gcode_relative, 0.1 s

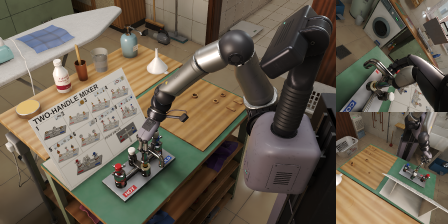R 433 -87 180, -1 0 -100, 60 80 -1, 12, tips 11 27 104, 19 51 105, 4 51 105, -8 36 47. Base. Camera 302 625 1000, 7 -74 -67, -100 -9 -1

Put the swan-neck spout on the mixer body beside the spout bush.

G91 G1 X0.7 Y0.4 Z-0.3 A0.0 B0.0 C0.0 S0.0
